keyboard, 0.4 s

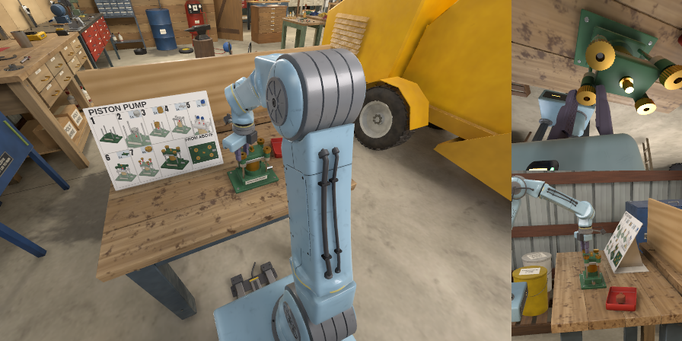R -37 419 531, 0 100 0, 62 0 79, 26. Base. Camera 573, 0 69 73, 100 0 0

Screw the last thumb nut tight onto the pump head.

> d4 s7 e37 x8
